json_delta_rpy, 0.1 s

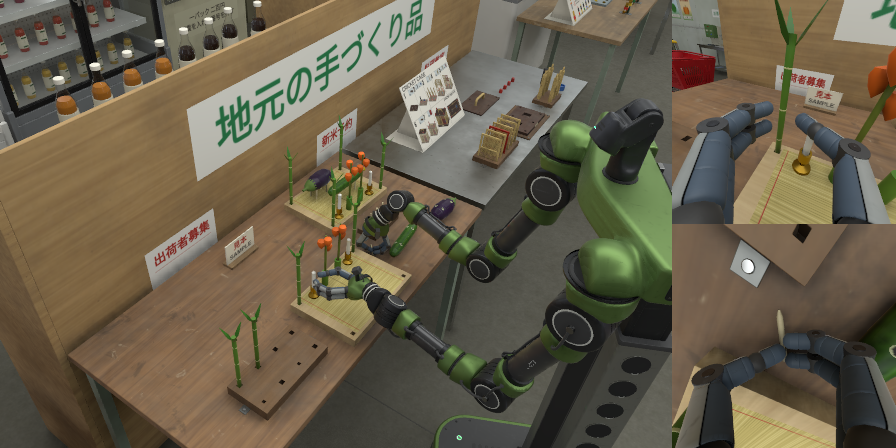R 540 -460 0, 3 3 -100, -97 -23 -4, 0, tips 0 -7 129, 12 8 131, -12 8 131. L 669 -144 152, 99 -11 -6, -11 -99 2, 24, tips 0 21 146, 12 -20 146, -12 -20 147. Base. Camera 466 1050 1372, 10 -76 -64, -99 -16 3

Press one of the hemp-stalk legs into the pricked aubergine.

{}
